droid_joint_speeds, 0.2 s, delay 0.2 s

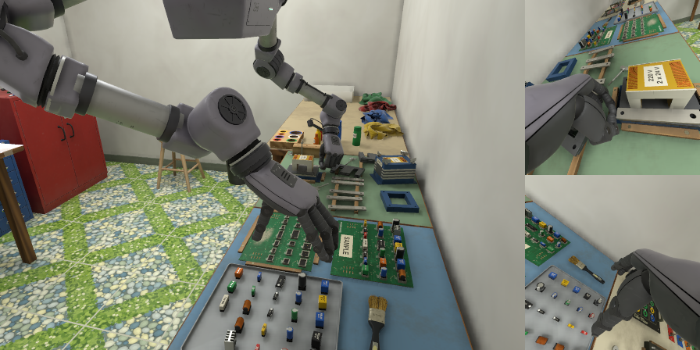R joints -66 53 136 -17 -39 66, 219 -351 1000, 0 0 -100, 100 0 0, 96, tips 15 -12 123, 26 105 124, 5 106 125, -16 106 122, -40 102 103. L joints -22 42 79 87 -67 -82, 187 441 798, -26 -9 -96, -49 87 5, 0, tips 15 -40 108, 21 -50 109, 5 -43 69, -12 -41 61, -27 -38 55. Torso joints 618. Base. Camera 302 -812 1316, -25 88 -40, 96 27 -2

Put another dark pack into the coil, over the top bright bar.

[0.00, 0.00, 0.00, 0.00, 0.00, 0.00, 0.00, 0.000, 0.000, 0.000, 0.000, 0.000, 0.000, 0.000, 0.000, 0.000, 0.000, 0.000, 0.000, 0.000, 0.000, 0.000, 0.00, 0.00, 0.00, 0.00, 0.00, 0.00, 1.00, 0.000, 0.000, 0.000, 0.000, 0.000, 0.000, 0.000, 0.000, 0.000, 0.000, 0.000, 0.000, 0.000, 0.000, 0.000, 0.000, 0.000, 0.000, 0.00]
